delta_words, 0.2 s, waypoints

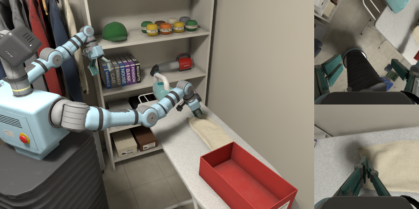R 204 710 1064, 39 87 29, 33 16 -93, 1. L -318 524 1230, 28 94 -21, 80 -35 -48, 120. Camera 1624, -1 52 86, 100 3 0

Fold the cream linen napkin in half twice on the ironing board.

R left 2 down 7 away 4 tipaway 0 open 15 L right 0
